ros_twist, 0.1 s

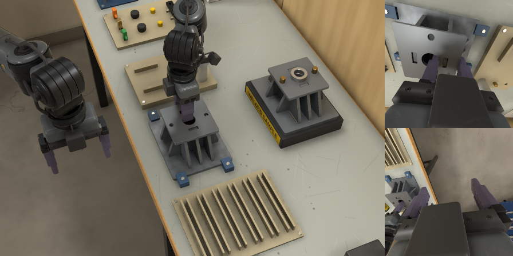R 355 -102 246, 0 0 -100, 0 -100 0, 94. L 184 178 84, 0 0 -100, -100 1 0, 41. Base. Camera 990 -113 1070, -59 23 -78, 37 93 -1

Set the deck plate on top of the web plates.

right_twist: {linear: {x: 0.000, y: 0.000, z: 0.000}, angular: {x: 0.00, y: 0.00, z: 0.00}}
right_gripper: {position: 0.094}
left_twist: {linear: {x: 0.002, y: 0.005, z: -0.025}, angular: {x: 0.00, y: 0.00, z: 0.00}}
left_gripper: {position: 0.031}
cmd_vel: {linear: {x: 0.000, y: 0.000}, angular: {z: 0.00}}
